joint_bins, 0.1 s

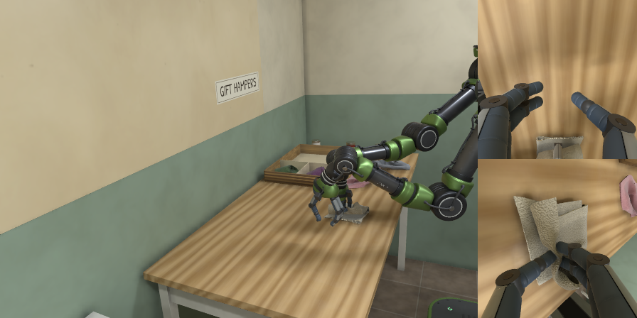R joints -43 50 39 2 -87 138, 556 149 834, -5 -60 -80, -8 -80 60, 0, tips 0 -10 144, 12 6 148, -12 7 148. L joints 21 16 107 19 -87 155, 571 373 886, 0 0 -100, 99 -16 0, 39, tips 0 28 145, 12 -28 147, -12 -27 146. Torso joints 568. Base. Camera 225 1556 1500, 47 -83 -29, -88 -47 -8

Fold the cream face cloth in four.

128 128 128 128 128 128 0 128 128 128 128 128 128 128 128 128 128 128 128 128 128 128 78 128 128 128 128 128 128 128 128 128 128 128 128 128
